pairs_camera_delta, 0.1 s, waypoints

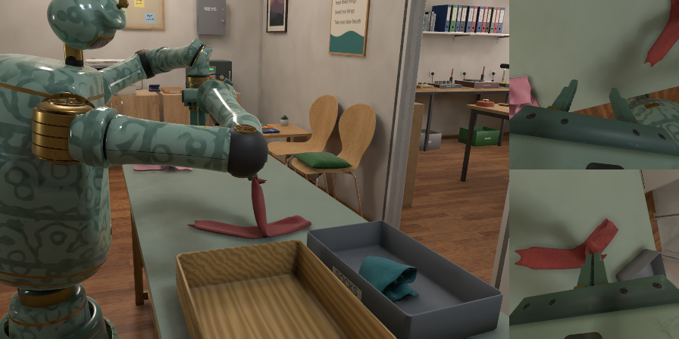R -8 11 1137, 39 86 34, 92 -39 -8, 2. L -163 -118 1334, -2 96 28, -20 27 -94, 60. Base. Camera 469, 2 -96 -28

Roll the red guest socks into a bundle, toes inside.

R: position x=-15 y=+14 z=+4 rotation rx=+0.9 ry=+2.1 rz=+0.8 grip=+2 | L: position x=+1 y=+0 z=+0 | base forward=+0 left=+0 turn_left=+0.0
